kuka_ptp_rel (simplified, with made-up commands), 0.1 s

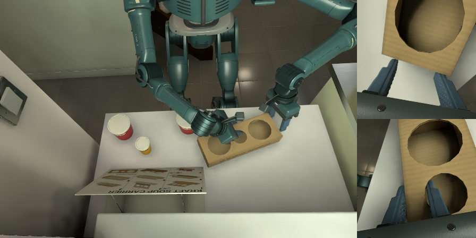R joints 50 -2 -46 62 -108 88 -66, 464 112 37, -28 59 -75, 92 38 -5, 30. L joints 75 57 -89 113 -114 80 -10, 446 257 51, 19 8 -98, -91 -35 -20, 59. Torso joints 286. Base. Camera 835 -27 802, -48 -9 -88, -2 100 -9

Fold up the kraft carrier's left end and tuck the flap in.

R: PTP_REL {A1 0.11, A2 -0.04, A3 0.04, A4 -0.20, A5 0.04, A6 0.01, A7 -0.11}
R: GRIP(44.2)
L: PTP_REL {A1 -0.08, A2 3.54, A3 1.44, A4 0.74, A5 3.21, A6 -2.99, A7 -3.61}
